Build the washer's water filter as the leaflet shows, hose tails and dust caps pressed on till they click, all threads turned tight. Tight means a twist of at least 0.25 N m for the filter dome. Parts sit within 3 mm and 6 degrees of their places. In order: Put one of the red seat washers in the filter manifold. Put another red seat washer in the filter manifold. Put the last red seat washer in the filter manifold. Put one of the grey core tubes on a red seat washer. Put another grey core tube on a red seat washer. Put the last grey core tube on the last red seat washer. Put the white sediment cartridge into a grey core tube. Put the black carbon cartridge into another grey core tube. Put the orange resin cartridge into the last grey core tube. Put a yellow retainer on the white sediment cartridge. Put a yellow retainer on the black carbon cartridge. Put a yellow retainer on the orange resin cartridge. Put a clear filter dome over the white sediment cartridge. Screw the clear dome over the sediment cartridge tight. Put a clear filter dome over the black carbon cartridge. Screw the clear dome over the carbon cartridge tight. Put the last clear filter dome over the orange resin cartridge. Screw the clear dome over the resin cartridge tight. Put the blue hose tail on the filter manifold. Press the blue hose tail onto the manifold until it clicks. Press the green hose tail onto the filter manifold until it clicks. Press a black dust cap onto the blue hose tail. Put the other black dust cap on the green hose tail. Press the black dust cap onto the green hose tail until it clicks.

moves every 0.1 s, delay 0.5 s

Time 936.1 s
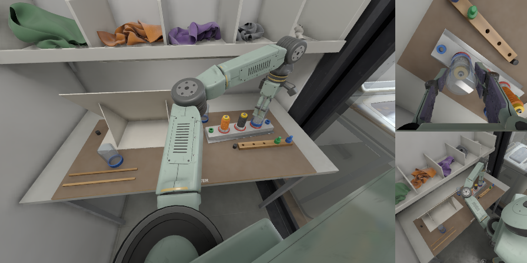C548 R573592368500600500424500435053e493553331 E476547

R500501501500553500500
R500501501500551500500
R500501501500532500500
hold
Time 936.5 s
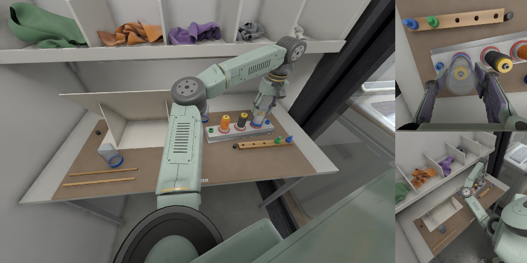C547 R573592368500600500400500510052e493552331 E476547

hold
hold
R500501501500499500510
R500501501500495500500
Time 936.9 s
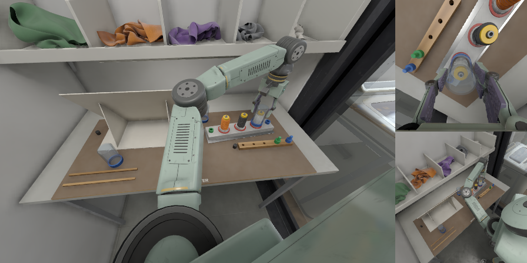C548 R573592368500600500437500578052e494554331 E476547

R500500500500476500500
R500499500500457500500
R500499500500448500500
R500500500500446500500
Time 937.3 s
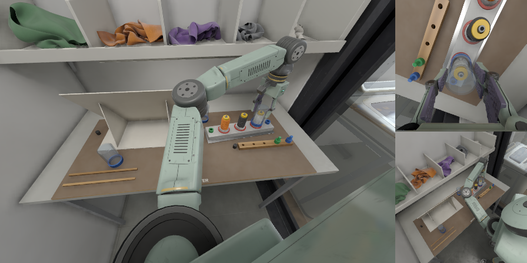C548 R573592368500600500446500584052e494554331 E476547

R500500500501445500500
R500500500500446500500
R500500500500446500500
R500500500500445500500
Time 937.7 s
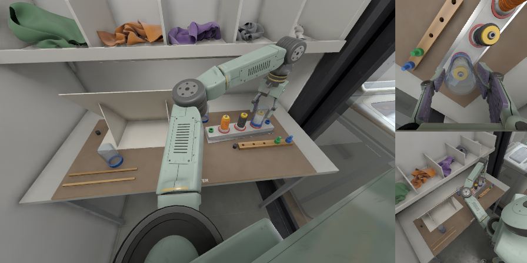C548 R573592368500600500421500562063e494554331 E476547

R500499500500446500500
R500500500500447500500
R500500500500446500500
R500500500500446500500
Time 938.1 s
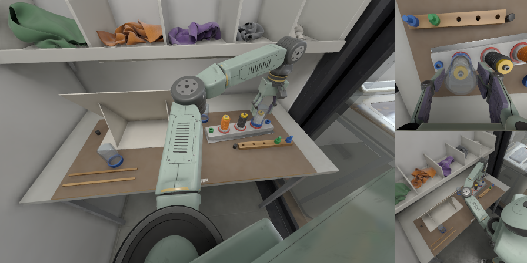C548 R573593368500600500401500486063e493551330 E476547

R500500500500446500500
R500500500500445500500
R500500500500446500500
R500500500500446500500
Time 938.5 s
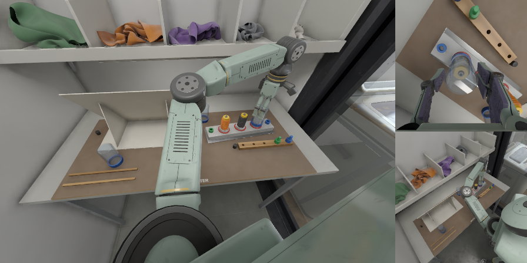C548 R572592368500600500441500419063e493549330 E476547

R500500500500446500500
R500500500500446500500
R500500499500447500500
R500500500500446500500e501498499
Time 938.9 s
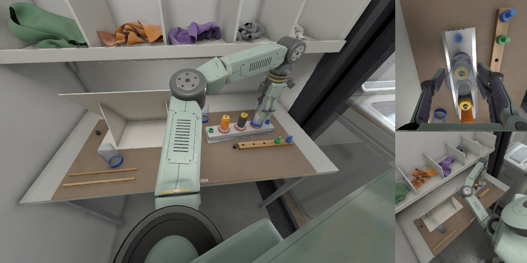C548 R572593368500600500519500402063e493546329 E476547

R500499500500445500500
R500500500500446500500
R500500500500445500500e500501501
R500500500500450500485e500506503
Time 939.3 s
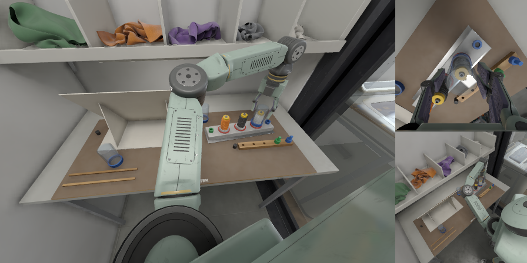C548 R573593368500600500583500445063e493542327 E476547

R500501500500466500500
R500500500500484500500
hold
hold
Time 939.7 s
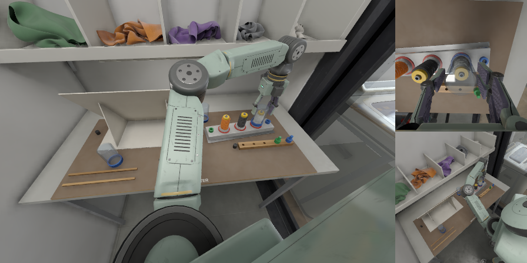C548 R573592368500600500598500522063e493540326 E476547

hold
R500500500500500500494
hold
hold
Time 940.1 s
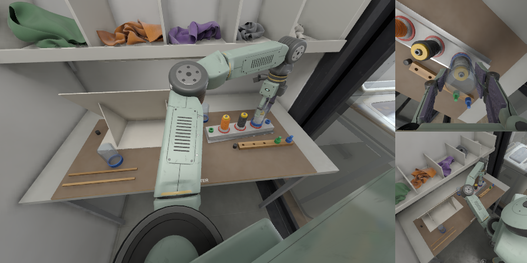C548 R572592368500600500574500568053e493541327 E476547

R500501500500507500500
R500503500500517500500
R500503500500532500500
R500503500500546500500
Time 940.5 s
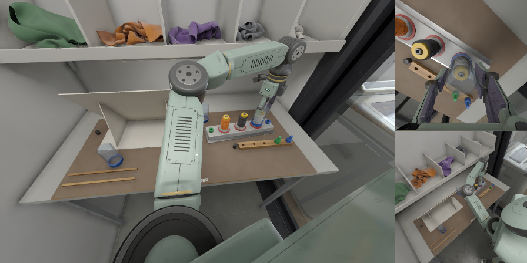C548 R572592368500600500573500568052e493541327 E476547

R500503500500552500500
R500503500500554500500
R500503500500554500500
R500503500500553500500
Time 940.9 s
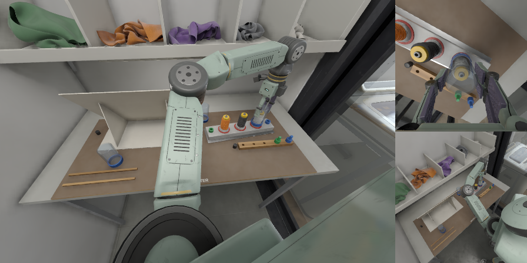C548 R573592368500600500581500559052e493541327 E476547

R500502500500553500500
R500502500500554500500
R500502500500553500500
R500502500500553500500
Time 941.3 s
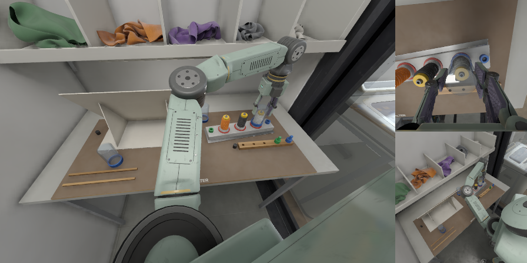C548 R573592368500600500600500491052e492545328 E476547

R500502500500553500500
R500502500500555500500
R500502500500554500500
R500502500500554500500
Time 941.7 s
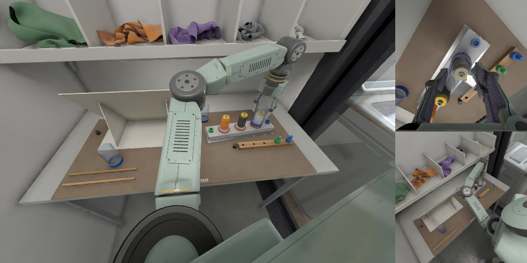C548 R573592368500600500564500423052e493548329 E476547

R500502500500553500500
R500502500500553500500
R500502500500553500500
R500501500500554500500
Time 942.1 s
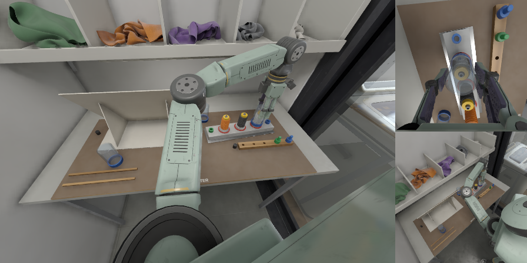C548 R573593368500600500491500400052e493550330 E476547

R499501500500554500500e498496499
R499501500500554500500
R500501500500553500500
R500501501500553500500
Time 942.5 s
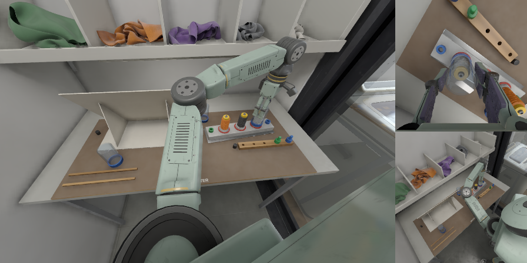C548 R573593368500600500424500436052e493552331 E476547

R500501501500552500500
R500501501500549500500
R500501501500531500500
R500501501500511500500
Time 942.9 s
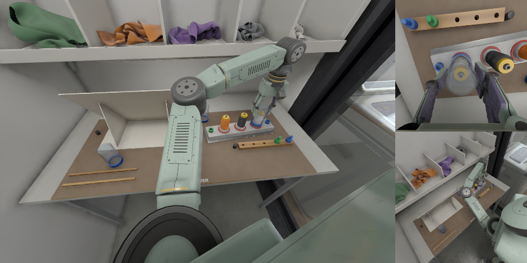C548 R573593368500600500401500510052e493552331 E476547

R500501501500502500500
hold
R500501501500500500510
R500501501500499500500
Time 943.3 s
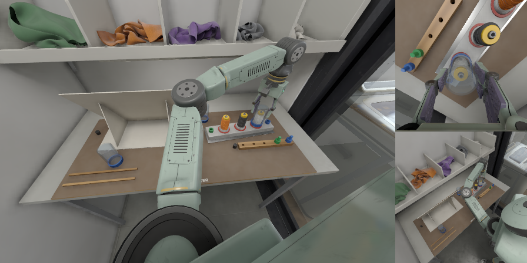C548 R573593368500600500435500576052e493554331 E476547

R500501500500494500500
R500500500500476500500
R500499500500458500500
R500500500500450500500
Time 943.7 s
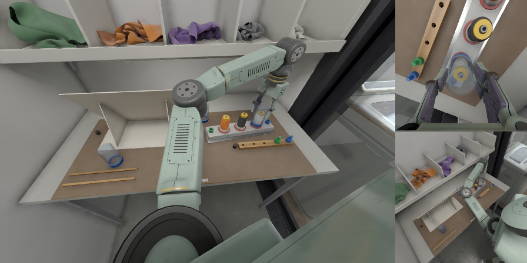C548 R573593368500600500443500582052e493554331 E476547

R500500500500448500500
R500499500500447500500
R500499500500447500500
R500500500500447500500
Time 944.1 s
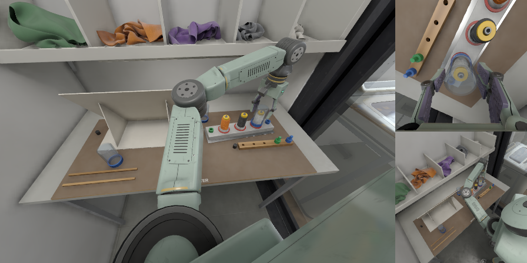C548 R573593368500600500431500573062e493554331 E476547

R500500500500446500500
R500500500500447500500
R500500500500447500500
R500500500500448500500
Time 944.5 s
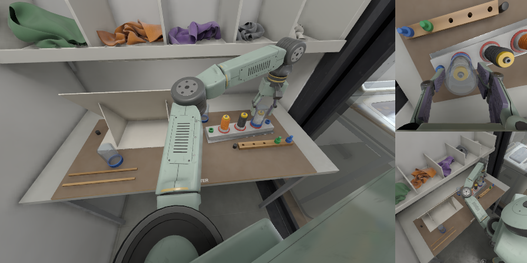C548 R573593368500600500400500505062e493552331 E476547

R500500500500447500500
R500500500500448500500
R500500500500448500500
R500500500500448500500
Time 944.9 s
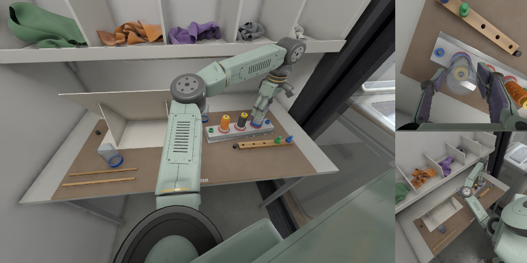C548 R573593368500600500426500432062e493549330 E476547

R500500500500447500500
R500500500500447500500
R500500500500447500500
R500500500500448500500
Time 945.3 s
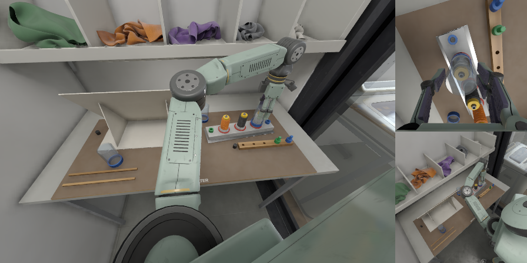C548 R573593368500600500496500400062e493547329 E476547

R500500500500447500500
R500500500500447500500e501501501
R500500499500448500500
R500501500500446500500
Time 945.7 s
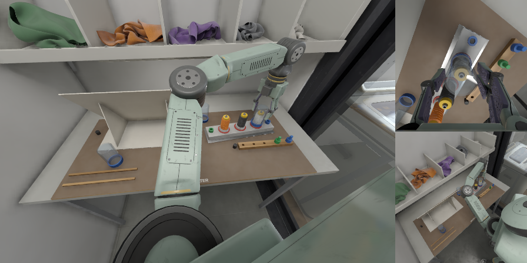C548 R573593368500600500568500426062e493543328 E476547

R500499500500451500485e501502501
R500499500500467500500
R499501501500485500500
hold
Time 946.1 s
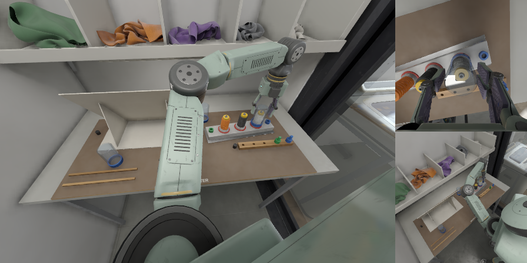C548 R573593368500600500600500495062e493541327 E476547

hold
R500501500500507500500
R500503500500517500494
R500503500500532500500
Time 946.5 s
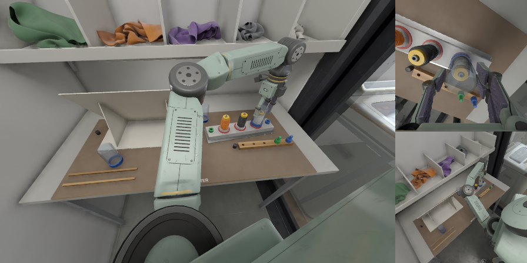C548 R573593368500600500581500559056e493541327 E476547

R501503500500545500500
R500503500500552500500
R500503500500553500500
R500503500500552500500
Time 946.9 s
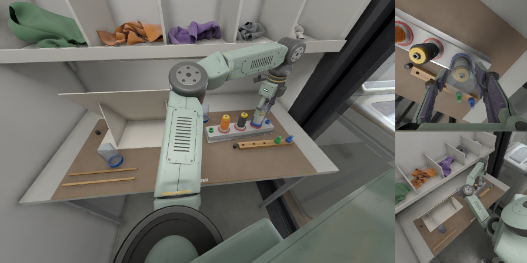C548 R572593368500600500581500559052e493541327 E476547

R500503500500553500500
R500502500500552500500
R500502500500552500500
R500502500500554500500
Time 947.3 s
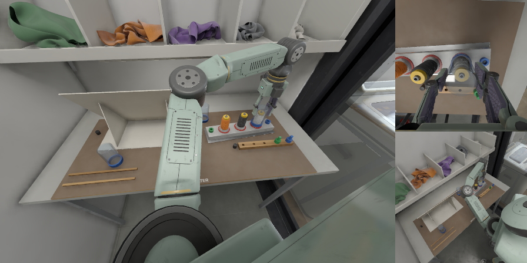C548 R573593368500600500600500503052e492544328 E476547

R500502500500553500500
R500502500500553500500
R499502500500553500500
R499502500500552500500
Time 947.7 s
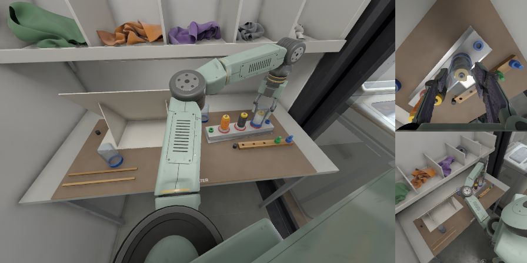C548 R573593368500600500575500434052e492547329 E476547

R499502500500553500500
R499502500500552500500
R499502500500553500500
R499501500500553500500
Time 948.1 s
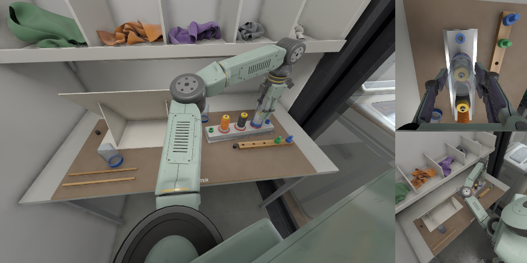C548 R573593368500600500506500400052e493550330 E476547

R499501500500553500500
R499501501500554500500e499496499
R499501501500551500500
R499501501500551500500
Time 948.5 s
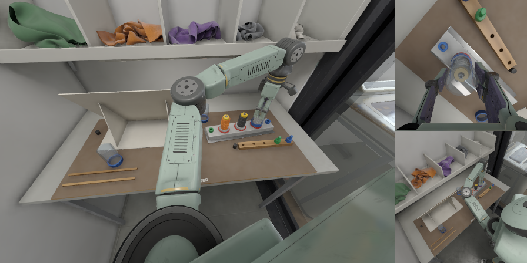C548 R573593368500600500435500424052e493552331 E476547

R500501501500552500500
R500501501500553500500
R500501501500549500500
R500501501500531500500
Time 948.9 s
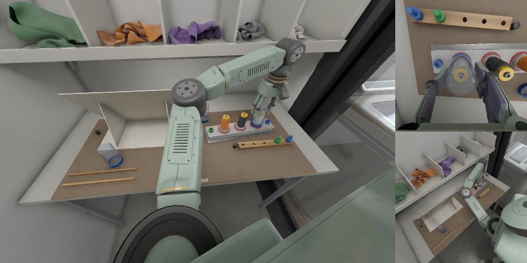C548 R573593368500600500400500493052e493553331 E476547

R500501501500511500500
hold
hold
R500501501500498500510
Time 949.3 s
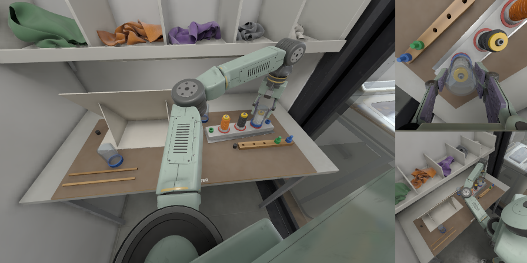C548 R573594368500600500423500563052e493554331 E476547

R500501501500494500500
R500501501500477500500
R500500500500459500500
R500499500500450500500
